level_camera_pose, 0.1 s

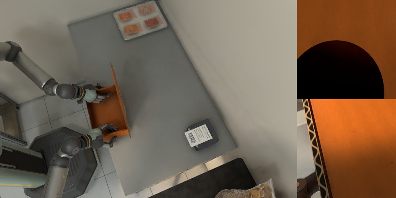R -175 1114 266, 64 67 38, -29 -25 92, 20, tips 0 -20 143, 23 20 145, 0 18 145, -23 16 144. L -230 1136 488, 66 71 24, -34 -1 94, 3, tips 0 20 144, 23 0 144, 0 -1 145, -23 -1 144. Base. Camera 1929, 0 93 37, 100 0 0
R456778316564567538471475592020t500500500i500500500m500500500r500500500 L443784372566571524466499594003t500500500i500500500m500500500r500500500 B500500500

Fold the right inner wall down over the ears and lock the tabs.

R457779317565567536470478593001t500515495i500493498m500494498r500496499 L441788372565572523467500594000t500470485i500511494m500514493r500513493
